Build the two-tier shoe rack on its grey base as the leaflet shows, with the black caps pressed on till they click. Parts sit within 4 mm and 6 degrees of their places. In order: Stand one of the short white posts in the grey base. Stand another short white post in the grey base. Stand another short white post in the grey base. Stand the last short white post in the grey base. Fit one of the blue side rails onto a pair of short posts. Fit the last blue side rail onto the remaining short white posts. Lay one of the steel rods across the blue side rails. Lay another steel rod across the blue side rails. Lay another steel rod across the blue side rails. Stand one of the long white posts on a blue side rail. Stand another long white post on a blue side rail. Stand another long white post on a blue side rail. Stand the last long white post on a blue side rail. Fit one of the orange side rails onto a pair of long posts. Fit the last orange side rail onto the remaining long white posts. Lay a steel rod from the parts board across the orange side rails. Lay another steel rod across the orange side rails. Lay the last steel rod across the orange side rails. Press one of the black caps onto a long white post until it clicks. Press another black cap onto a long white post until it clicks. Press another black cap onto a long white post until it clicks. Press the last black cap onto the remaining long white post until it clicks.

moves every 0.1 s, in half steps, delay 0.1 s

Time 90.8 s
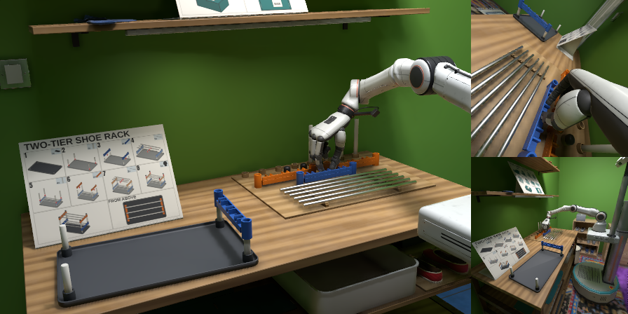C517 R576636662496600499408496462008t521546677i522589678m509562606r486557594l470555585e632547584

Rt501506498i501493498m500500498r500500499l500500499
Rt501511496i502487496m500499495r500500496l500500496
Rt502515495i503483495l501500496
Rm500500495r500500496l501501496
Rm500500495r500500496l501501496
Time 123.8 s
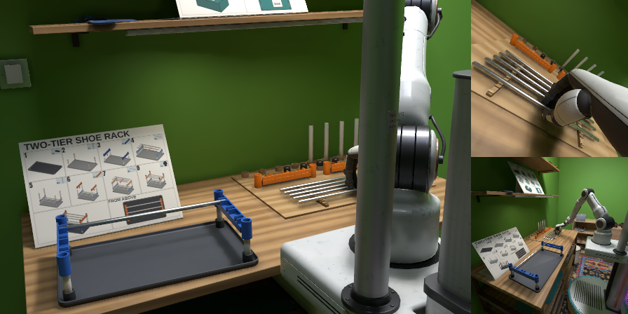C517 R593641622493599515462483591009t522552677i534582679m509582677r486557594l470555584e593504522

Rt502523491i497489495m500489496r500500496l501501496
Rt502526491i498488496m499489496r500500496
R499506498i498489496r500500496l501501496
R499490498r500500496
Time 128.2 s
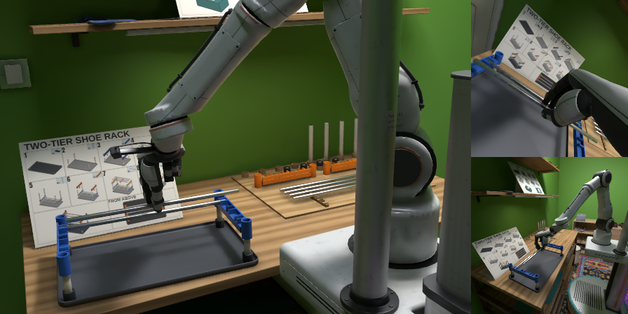C517 R445611529498599516464485592006t522554677i533581678m509581677r485560580l469559572e539483471

R490526491501500502500
R499510498
hold
hold
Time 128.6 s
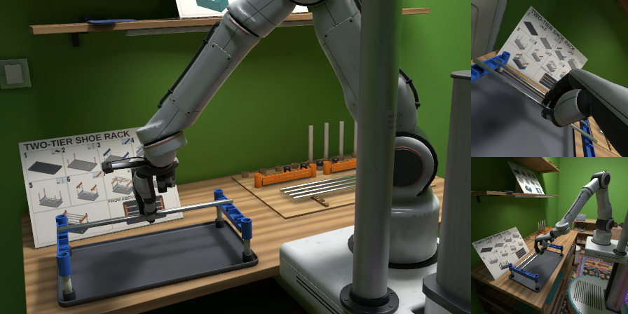C517 R443615527497598518465483592006t522554677i533581678m509581677r485560580l469559572e533486471

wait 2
R504500501
R506500502m499488494r500501499
R506500502
hold
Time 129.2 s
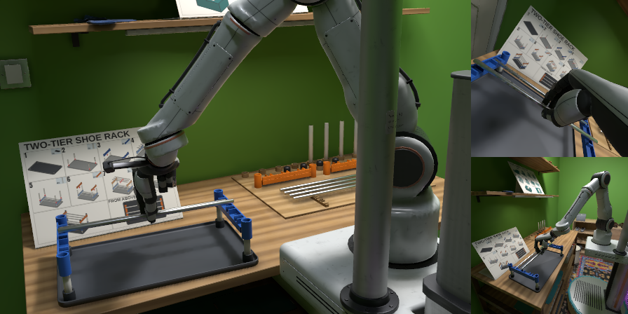C517 R443616528497598517465483592006t522553677i533581678m509581677r486561579l469559572e533486471

hold
R502506501499498502500
R502512501
R504522501499498502500
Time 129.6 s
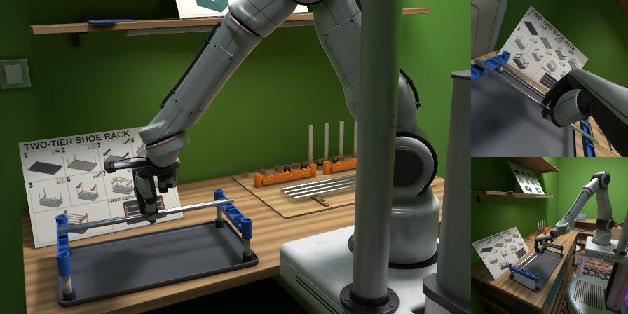C517 R443616528496599517464483592006t522553677i533581678m509580677r486561579l469559572e533486471

R502530501
R502528501
R502516501
R502508499
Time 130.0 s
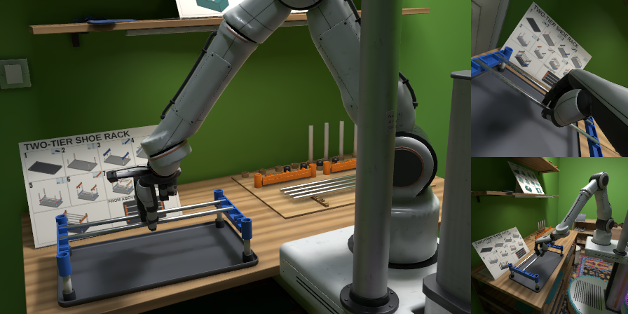C517 R443621528496599517463483592006t522553677i533581678m509580677r486561579l469559572e530488472

hold
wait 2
Rt501512496i499494498m499494497
Rt500499500i500499500m500499500
Ri500501500m500501500
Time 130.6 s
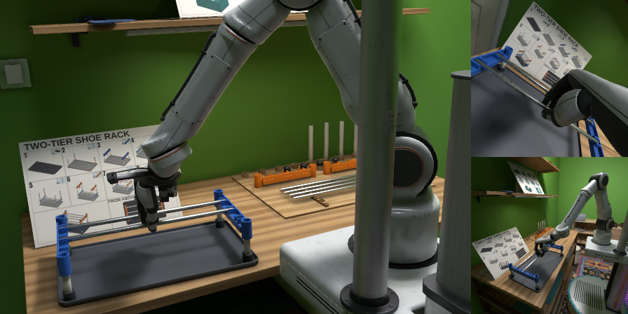C517 R443622528496599517464483592006t522553677i533581678m509580677r486561579l469559572e530488472

Rt500499500i500502500m500502500
Rt500499500i500503500m500502500
Rt500498500i500503500m500503500
Rt500496500i500503500m500504500
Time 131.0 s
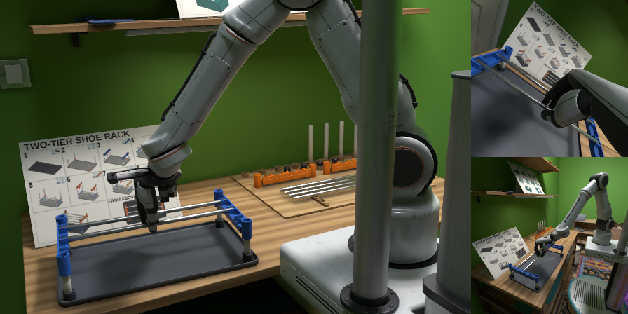C517 R443622528496599517464483592010t522551677i533583678m509582677r486561579l469559572e530488472

Rt500496500i500501500m500503500r500499502l500499502
Rm500500501
Rm500500501r500497509l500499506
R505486504r500498506l502496506
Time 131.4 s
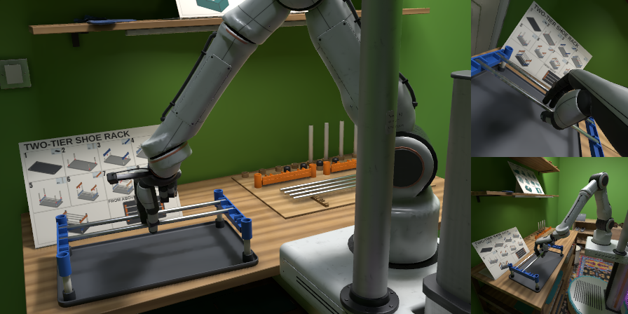C517 R443622528496599517464483592018t521547677i533586678m509586677r486560581l469558573e530488472

R510462507498500499500i500501500l501498508
R528450523495500496500t500501500i501500500m500499500r500498504
R556458551489500495500r500498504l500501504
R575472569485500493500i500499500r500499504
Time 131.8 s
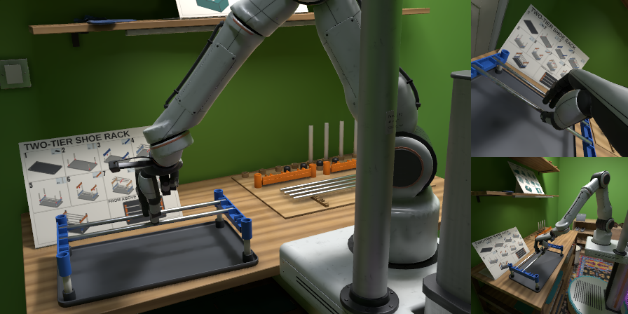C517 R446615530497599515463485592018t521546677i534586678m509586678r486557588l469556582e536485472

R581480575483498493500r500500503l501500502
R585486572486498491500r500501502
R585488570487500494500r500501502
R586492568489500495500
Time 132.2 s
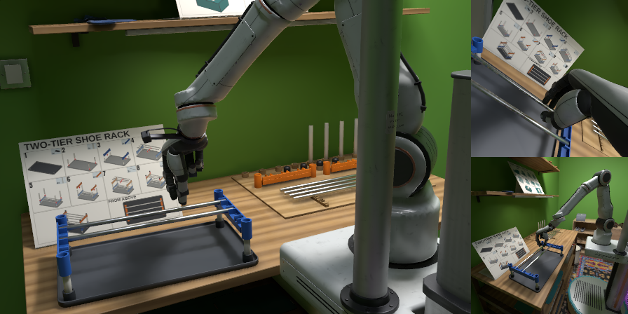C517 R462610545502600504462498592016t521547677i534585678m509585678r486556593l470556585e548481475

R587494571491500495500
R588496569493500496500
R589496565492500498500
R591498564492500498500
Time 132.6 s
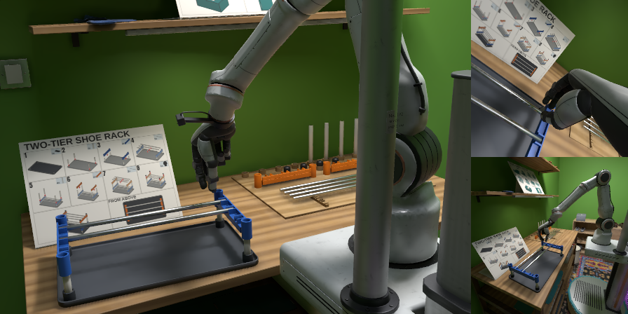C517 R481609560505600496462506592016t521547677i534585678m509585678r486557594l470556585e554480478

R591500566495500496500
R589502563497498497500
R592502562496498499500
R593504560
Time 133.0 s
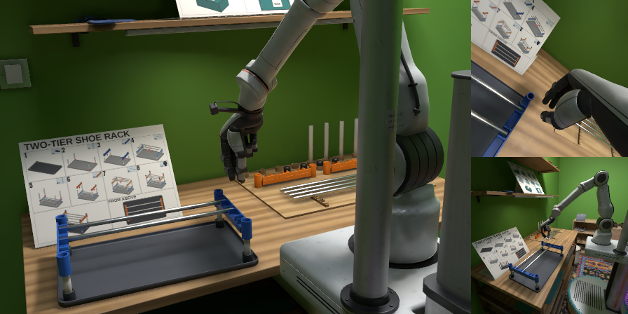C517 R500608575506599491461511592016t521547677i534585678m509585678r486557594l470556585e558480482

R594506560500500500500
R593508558500500500500
R593510558501498502500
R594514556503498503500
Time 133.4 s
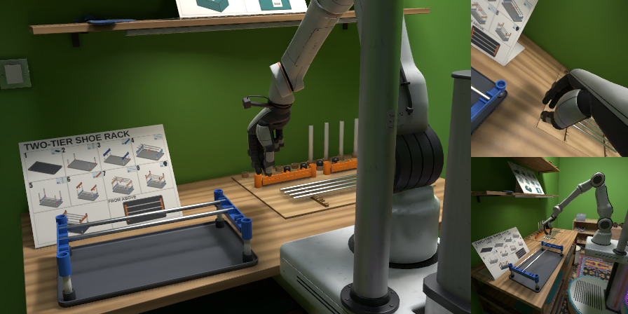C517 R519609588505599489461513591016t521547677i534585678m509585678r486557594l470556585e562481488

R596516555506500502500
R595518552508500502500
R595520552510500503500
R594522550510500503500
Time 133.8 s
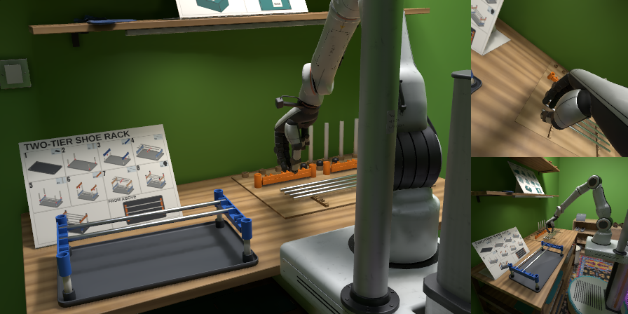C517 R537612599503599490461510591016t521547677i534585678m509585678r486557594l470556585e567484497

R595522550511500504500
R596524548511500504500
R595526546513500504500
R595528546516500503500
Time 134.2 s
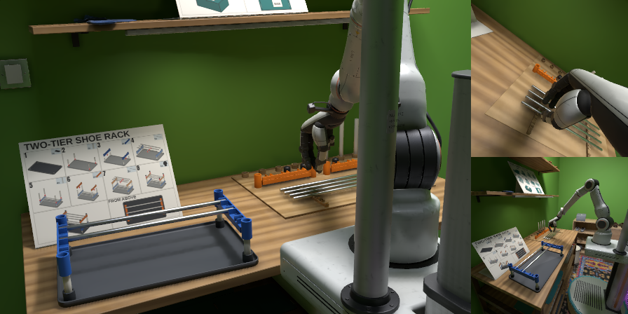C517 R560617613499600497460502592016t521547677i534585678m509585678r486557594l470556585e574488505

R595530544516500503500
R592534541516502503500
R585538537517502505500
R570540530515500505500
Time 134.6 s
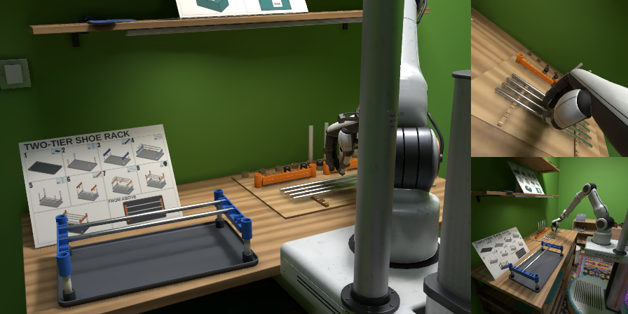C517 R580624623496600507461492592016t521547677i534585678m509585678r486557594l470556585e584495514

R547542519512500502500
R520534508
hold
hold
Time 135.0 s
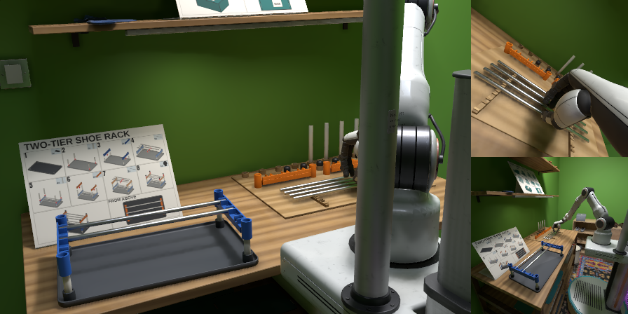C517 R591632629493599515461484591016t521547677i534585678m509585678r486557594l470556585e591502521

hold
hold
R499502498
R499504498
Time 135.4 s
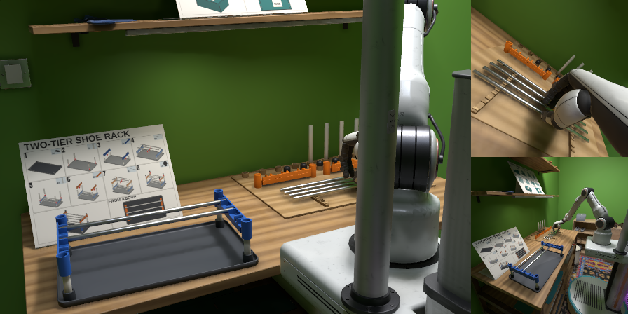C517 R591632629494599515461484591016t521547677i534585678m509585678r486557594l470556585e591502521

R496522499
R494540500502500501500
R494548498
R499540498t500504500i500497500m500497500
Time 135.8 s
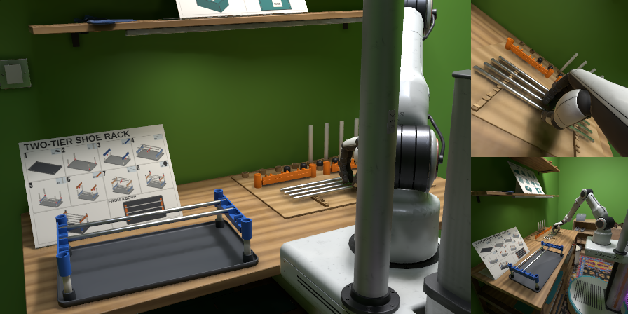C517 R590637629494599515461484591016t521547677i534585678m509585678r486557594l470556585e591505523

R499524498t500506500i500495500m500495500
R499514498t500506500i500495500m500502501
Rt500507499i500495500
Rt500508499i500500499
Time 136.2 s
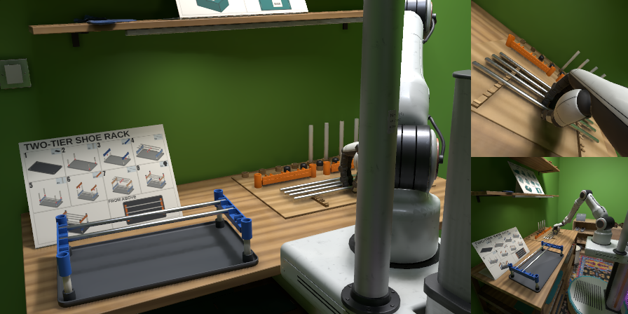C517 R590641629493599516461483591010t522550678i534581679m509582678r486557594l470556585e592507525

R498514499t500508499i500500499
Rt500507498i499495499m500499500
Rt501516495i498489498m500494498r500501497l500500497
R498510501t502524491i497485496m500490496r500500496l501500496
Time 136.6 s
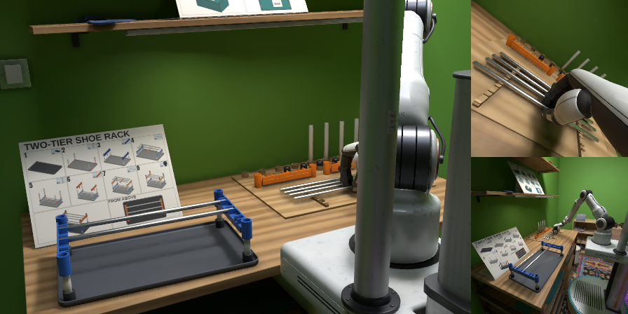C517 R590641629494599515461483591009t522552678i534582678m509583677r486557594l470556585e592507525

R498492499t502528489i497485494m500490495r500500496
R499472498r500500496l501501496
R499458498m499490496r500500496
R499458498t503527490r500501496l501501497
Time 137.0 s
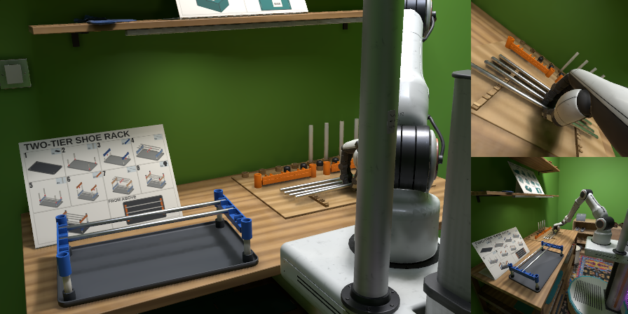C517 R590637629493599516461483591006t521553677i534579678m510582677r486557588l470557579e591506524

R499476498i497486495r500501496l500501497
hold
Rt504527490m499489495r499501496l500501497
hold
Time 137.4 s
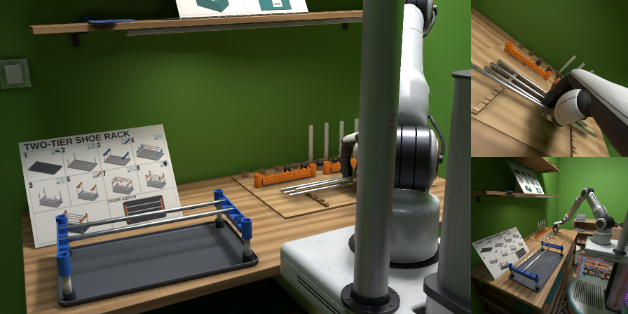C517 R590633629493599516461483591006t521553677i534579678m509582677r486558584l470558576e591503521

Rr499501497l500501497
hold
R499500498r500502498
R497500495
hold
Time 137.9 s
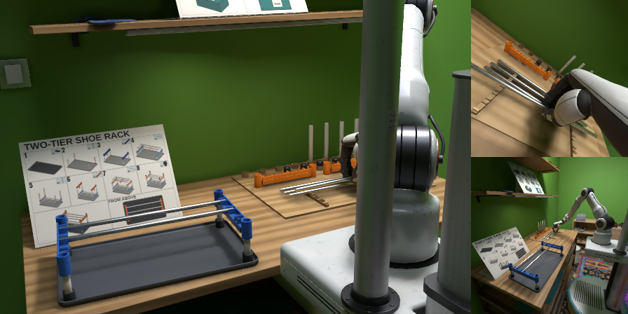C517 R590633629493599516461483591006t521553677i534580678m509581677r486559580l469559573e591503521

hold
hold
R477490487494500498500
R452480473489500496500
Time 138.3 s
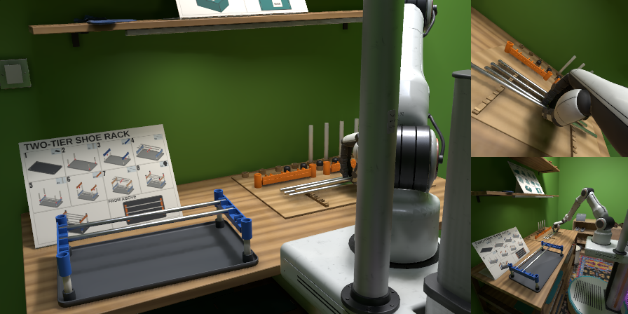C517 R590633629493599516461483591006t521553677i534580678m509581677r486560580l469559572e590503521

R429468459487500496500
R417466449484500497500
R410464445482498497500
R411466443483498495500
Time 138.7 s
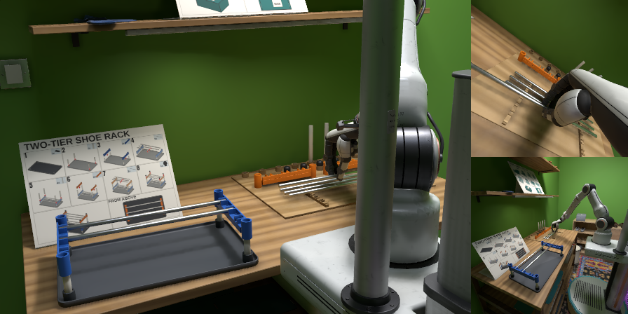C517 R576627620496600506461492592006t521553677i534580678m509581677r486560580l469559572e583495514

R409468441485500495500
R411470441487500496500
R410472439487500496500
R412474439489500496500t505527490m499488495r499501499
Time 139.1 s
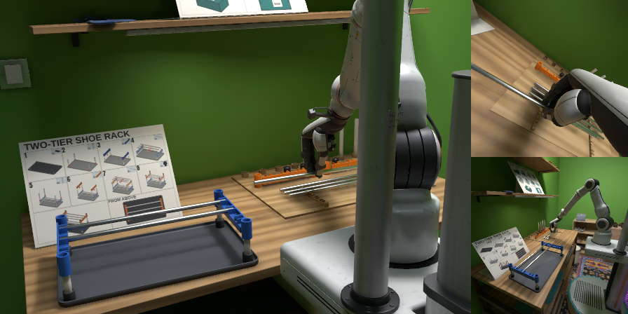C517 R555619606500600495461504592006t521553677i534580678m509581677r486560580l469559572e573487504

R412474438490500497500
R413476436490500497500
R413478436490500497500
R413480436492500498500
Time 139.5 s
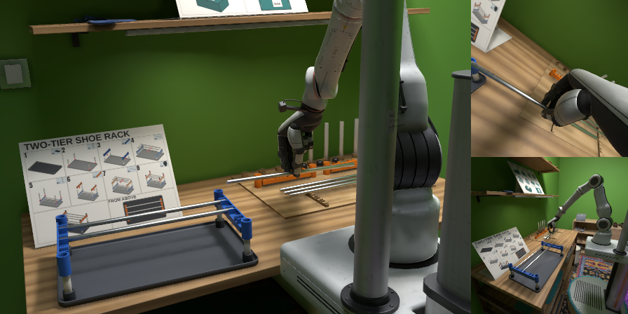C517 R539614594503599490462510592006t521553677i534580679m508581677r485561579l469559572e567483493

R414482434496502499500
R414484432498502499500
R414486432498502499500
R417490430500502500500
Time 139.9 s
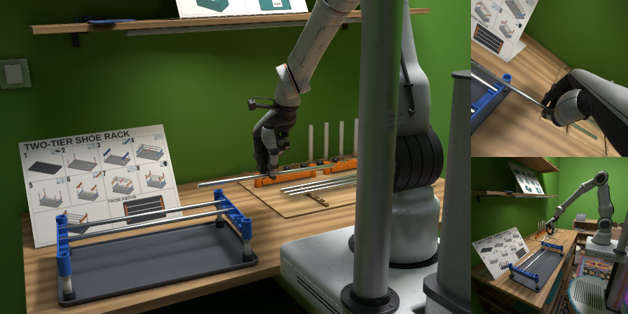C517 R518609578505599488463513592006t521553677i534580679m508581677r485561579l469559572e564480483

R417492429500502500500
R415492428502502501500
R415494428504502501500
R420496427504502501500
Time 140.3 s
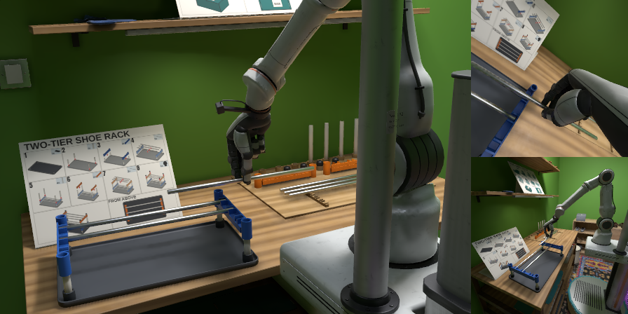C517 R500607563506599490464511593006t521553677i534580679m508581677r485561579l469559572e562478475

R420498425504502501500
R420498425505504504500
R420502425507504504500
R421504423509502505500
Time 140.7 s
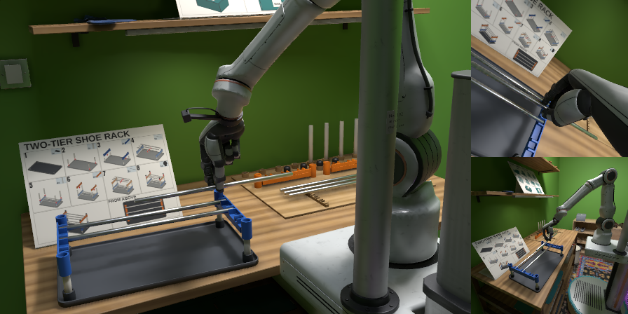C517 R482606547505600495466506594006t521553677i534580679m508581677r485561579l469559572e561478470

R422506421511502505500
R424508420511504505500
R427512419513504506500
R428516421515504507500
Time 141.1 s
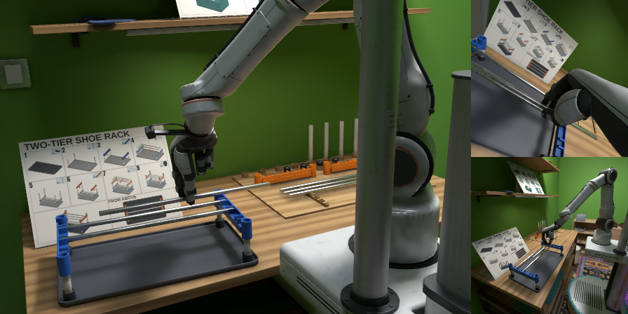C517 R465607530502600504468497595006t521553677i534580679m508581677r485561579l469559572e555479469

R430520422515502507500
R440526429512502508500
R459534450508502507500
R479538473503500503500
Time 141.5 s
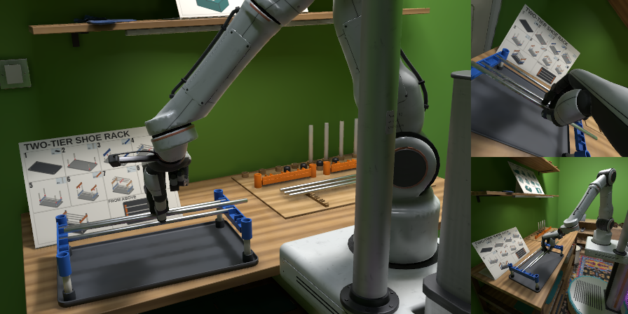C517 R451611514497599516471484594006t521553677i534580679m508581677r485561579l469559572e543482466

R491526489
R501510498499500502500
hold
hold
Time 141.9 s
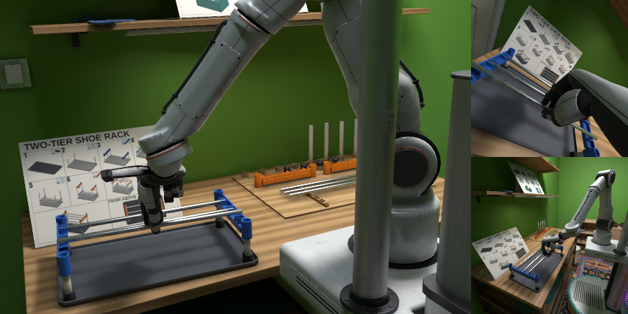C517 R448615512496598517471483594006t521553677i534580679m508581677r485561579l469559572e536484465

hold
hold
R501500502
R503502503
hold
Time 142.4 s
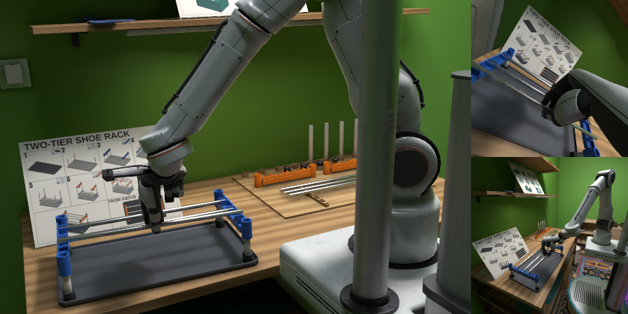C517 R449615512496598517471483594006t521553677i534580679m508581677r485561579l469559572e537484465

hold
R502500501
hold
R502504501500498500500
R502510501500496500500
R504510501501496498500
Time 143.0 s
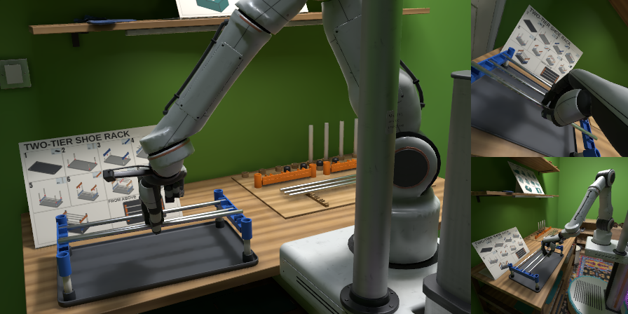C517 R449616513496598517470483594006t521553677i534580679m508581677r485561579l469559572e537484465

hold
R502502501500498500500
hold
R502500499
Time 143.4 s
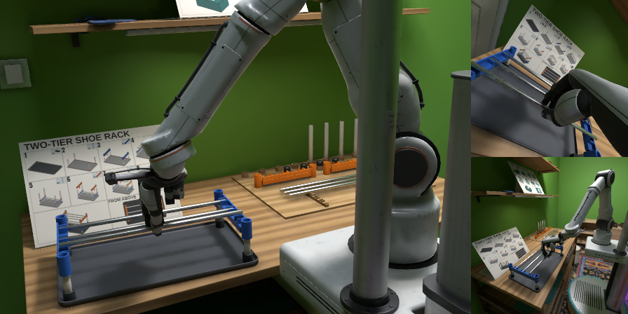C517 R449617513497598517468483593006t521553677i534580679m508581677r485561579l469559572e536484465

R502500499t505526490i497485494m500488494r500501500
hold
R502508501
R502520501
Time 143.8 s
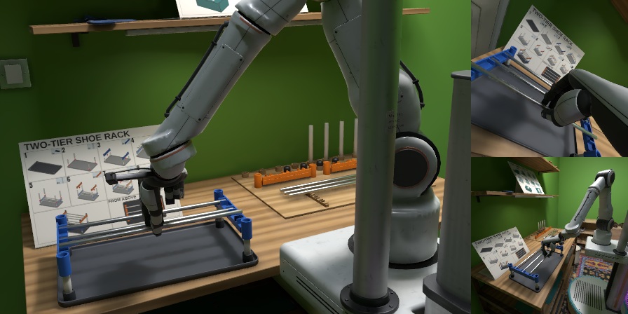C517 R449617513497598517468483593006t522553677i535579678m510581677r486561579l469559572e536484465

R502524501
R502520501
R502512501
R502506501
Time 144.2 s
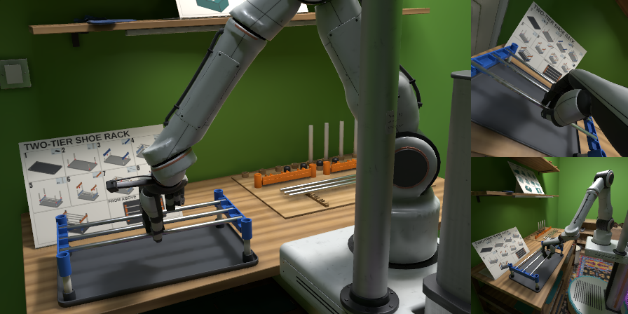C517 R449621513497599517468483593006t522553677i535579678m510580677r486561580l469559572e533485466

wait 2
Rt502514496i498493498m499494498
Rt500499500i500499500m500499500
Ri500501500m500501500
Rt500499500i500501500m500502500
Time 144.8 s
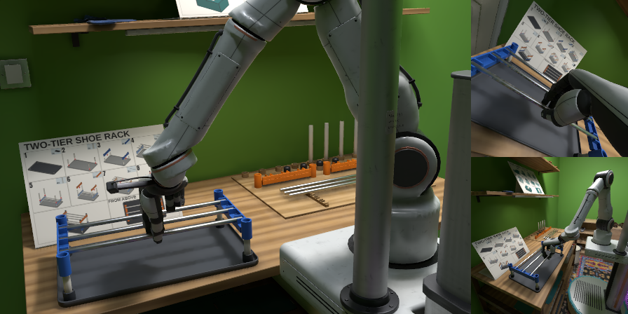C517 R449622513497599517468483593007t522552677i535580679m509581677r486561580l469559572e533486466

Rt500499500i500502500m500503500
Rt500498500i500503500m500503500
Rt500495499i499506499m500505500r500497504l501498503
Rt500496499i499505499m500503500r501496505l501496505
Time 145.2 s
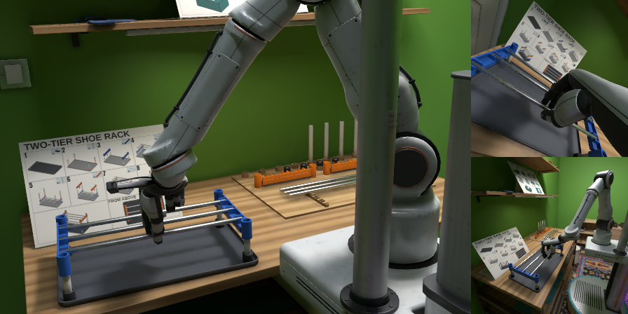C517 R449622513497599517468483593012t522549678i535582679m510584677r486561580l469559572e533486466

Rt500498499i499503499m500501500r500498509l500499506
Rr500499506l500499504
R502488501t500501500i500499500l501500502
R502460499r500500503l501500502
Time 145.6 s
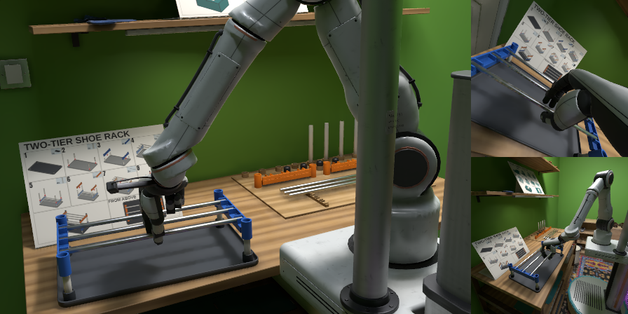C517 R449622513497599517468483593019t522546676i534587677m510586677r486558588l469557579e533486466

R502442499r500500503l501500502
R502442499r500500503l500500502
R502460501r500500503l500500502
R502484501l500500503
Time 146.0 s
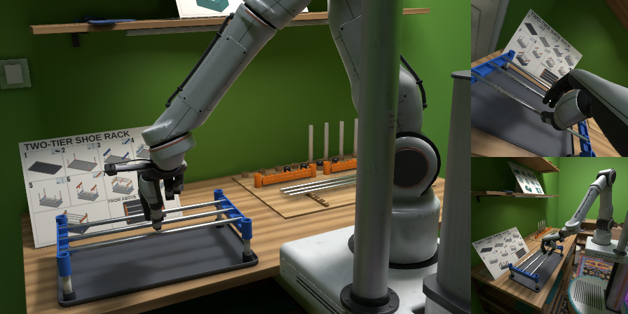C517 R449611513496598517468483593018t522547677i534586678m510586677r486557591l469556581e541482465

hold
hold
Rl501499501
B500499500
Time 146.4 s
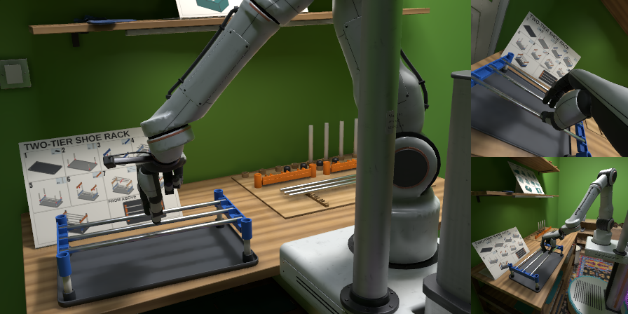C517 R449609513497598517468483593018t522547677i534586678m510586677r486557594l469556584e542482465

B500495500
B500488500
B500480500
B500471500
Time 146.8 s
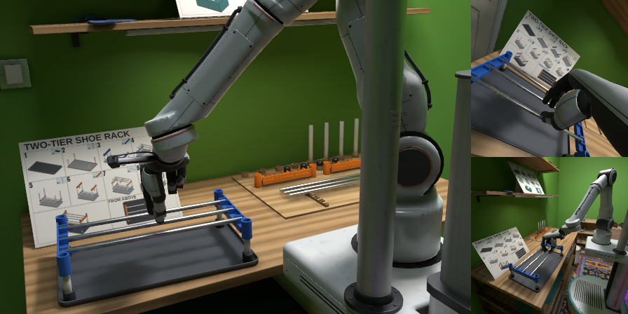C517 R452609514497598517468483593018t522547677i534586678m510586677r486557594l470555585e544482465

R504500501499500502500 B500464499
B501456499
B501450499
B501445500
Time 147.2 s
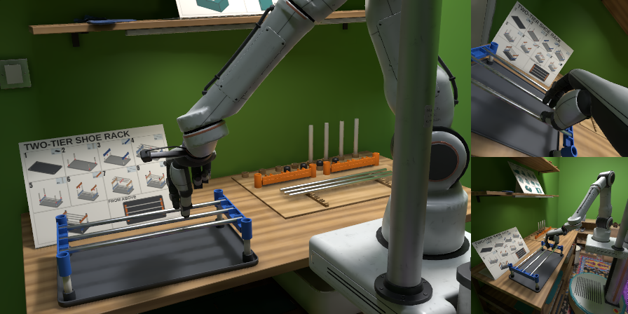C517 R467609521496598517469483593018t522547677i534586678m510586677r486557594l470555585e558482472

B500440500
B500435499
B500432499
B501430499
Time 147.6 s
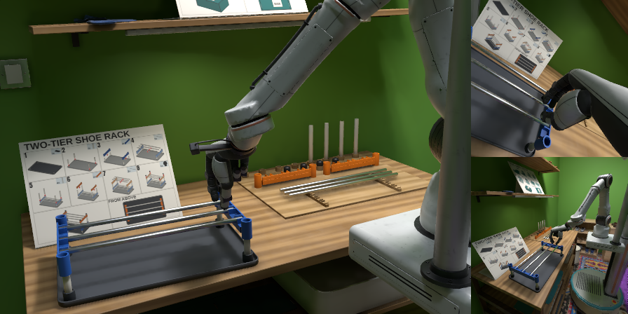C517 R492609533497598517469483593018t522547677i534586678m510586677r486557594l470555585e582482483

B501429499
B501431499
B501431499
B500433499
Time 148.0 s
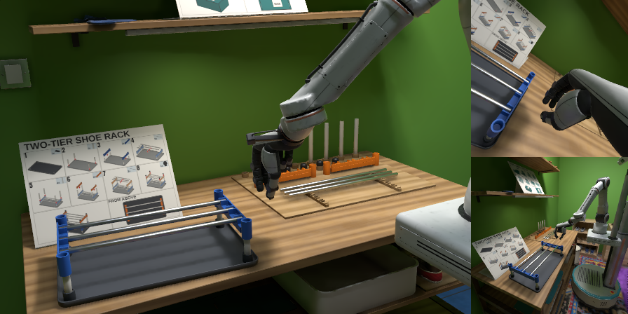C517 R520609546496598517469483593018t522547677i534586678m510586677r486557594l470555585e609482496

B500436500
B501441500
B501446499
B500451499
